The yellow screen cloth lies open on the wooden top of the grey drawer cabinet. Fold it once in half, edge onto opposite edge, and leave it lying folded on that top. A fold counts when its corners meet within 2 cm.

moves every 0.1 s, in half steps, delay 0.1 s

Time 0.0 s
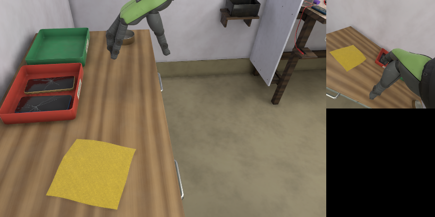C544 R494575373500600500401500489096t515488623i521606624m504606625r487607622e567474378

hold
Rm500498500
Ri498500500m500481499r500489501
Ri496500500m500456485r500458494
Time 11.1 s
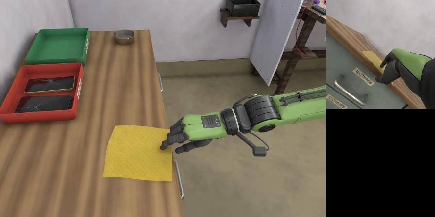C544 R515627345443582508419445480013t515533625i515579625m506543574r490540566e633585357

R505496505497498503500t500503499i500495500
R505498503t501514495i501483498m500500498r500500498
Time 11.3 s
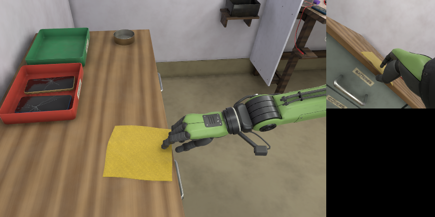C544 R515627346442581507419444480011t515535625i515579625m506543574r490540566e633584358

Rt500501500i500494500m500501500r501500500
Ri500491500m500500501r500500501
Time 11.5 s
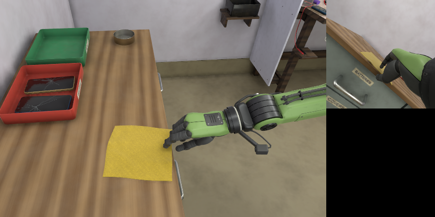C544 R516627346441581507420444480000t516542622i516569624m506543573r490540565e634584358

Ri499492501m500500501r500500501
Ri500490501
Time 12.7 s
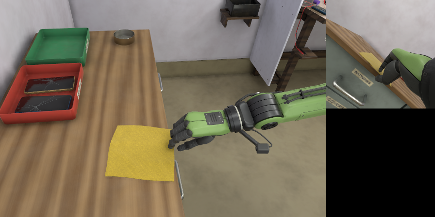C544 R516626346442581507420444480008t515530625i515563626m506544574r490540566e634584359

R504500501498500500500t500494500i500506500
R504502501t500498500i500502500
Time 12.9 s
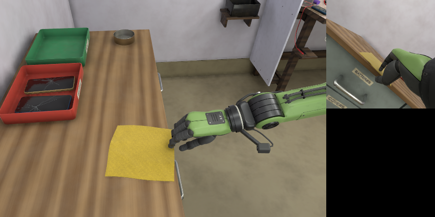C544 R517626346442581506420444480012t515528625i515566626m506544574r490540566e635584359

R506502501t500493500i500506500
R506502501t500498500i500502500
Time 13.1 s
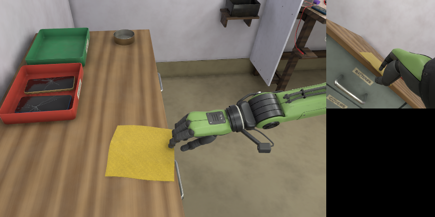C544 R517626346442581506420444480014t515526625i515568625m506544574r490540566e635583359

R504502501t500493500i500506500
R504502501t500499500i500502500
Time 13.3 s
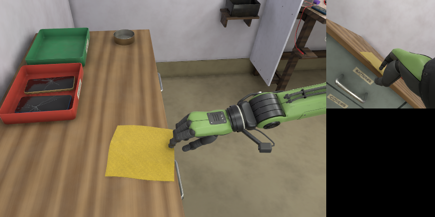C544 R518626346442581506420444480018t515524625i515570626m506544574r490540566e635583360

R506502501t500493500i500507500
R506500499t500499500i499501500
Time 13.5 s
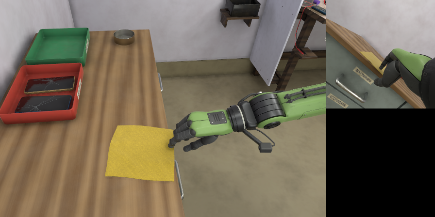C544 R518627346442581506420444480022t515521625i515573626m506544574r490540566e636583360

R502492499503502495500t500494500i499506500
R499482498510504486500i500504500
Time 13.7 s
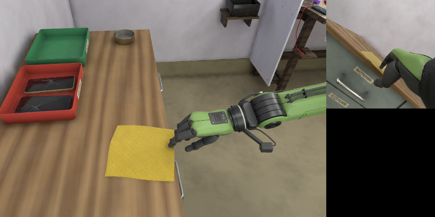C544 R519627346442582506419444480026t515519625i515575626m506544574r490540566e636583360

R495472497515506479500
R493468496521506474500
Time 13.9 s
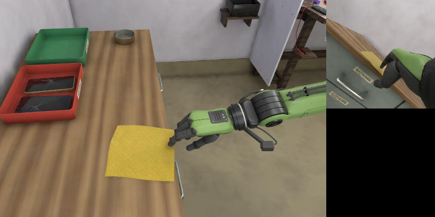C544 R519624346450586512415452479031t515515625i515579626m506544574r490540566e635583360

R491468496521506472500
R489472495522506470500
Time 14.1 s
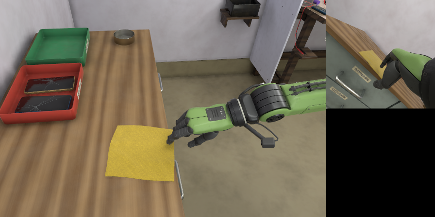C544 R518620346459589520410463478032t515515625i515579626m506544574r490540566e631584358

R485476494522504470500t500496500i500504500
R479480495520502468500
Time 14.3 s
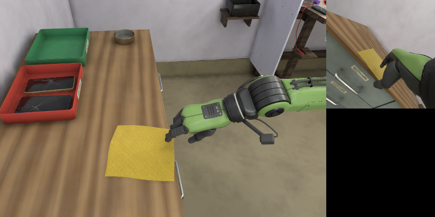C544 R517618346466591526407472477032t515515625i515579626m506544574r490540566e626585355

R474482496516502467500i500503500
R468484495512502466500
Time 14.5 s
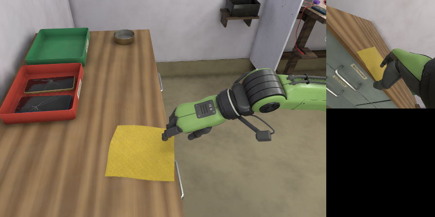C544 R515616346480592533404488476037t515511625i515583626m506544574r490540566e618586351

R476488496508500473500
R488492497
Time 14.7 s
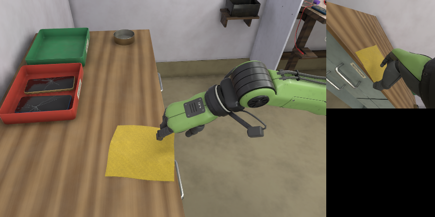C544 R512615346488593536403497476037t515511625i515583626m506544574r490540566e610586348

hold
hold
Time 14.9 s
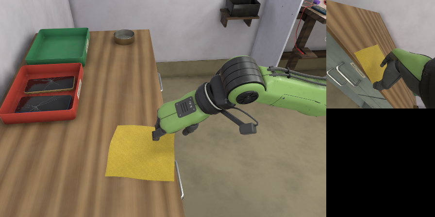C544 R512614346491593537403500476037t515511625i515583626m506544574r490540566e609586348

R502500500498502500500t501499500
R505506497493510496500t501497500i500503500
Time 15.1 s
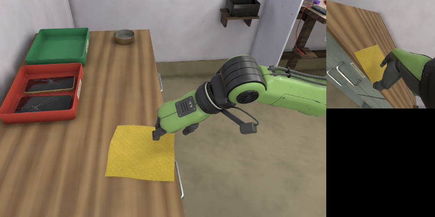C544 R512614346491593537403500476037t515511625i515583626m506544574r490540566e609586348

R510508492487518495500t500497500
R513510491483522494500i500502500
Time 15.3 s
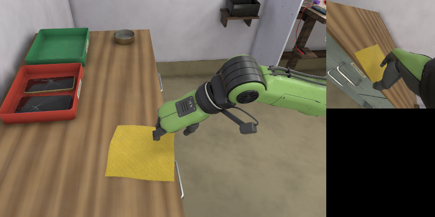C544 R513615345494594534402501481040t515510625i515584626m506544574r490540566e609586347

R514510491483522494500
R513510491483522494500
